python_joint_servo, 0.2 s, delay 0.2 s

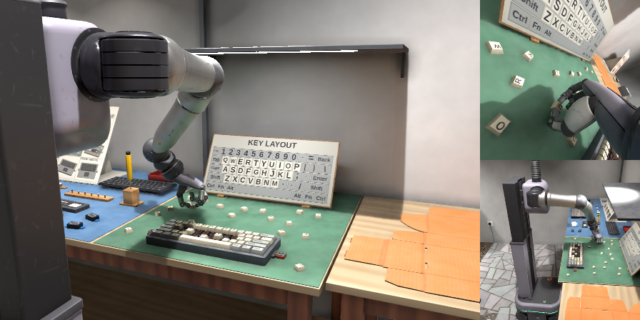R joints 89 -2 45 76 73 74 -36, 501 -5 18, 0 0 -100, 57 -82 0, 6, tips 15 25 91, 15 50 92, 6 37 56, -9 35 50. Torso joints 806. Base. Camera -497 -587 421, 89 39 -22, 40 -92 -1
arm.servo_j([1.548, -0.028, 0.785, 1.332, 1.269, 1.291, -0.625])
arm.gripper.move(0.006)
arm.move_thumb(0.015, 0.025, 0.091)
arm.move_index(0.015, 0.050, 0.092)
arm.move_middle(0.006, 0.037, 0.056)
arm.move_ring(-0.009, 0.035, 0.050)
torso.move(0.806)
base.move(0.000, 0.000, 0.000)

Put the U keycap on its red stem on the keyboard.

arm.servo_j([1.798, 0.240, 0.569, 1.930, 0.676, 0.974, -0.735])
arm.gripper.move(0.000)
arm.move_thumb(0.015, 0.027, 0.090)
arm.move_index(0.015, 0.047, 0.090)
arm.move_middle(0.005, 0.037, 0.056)
torso.move(0.807)
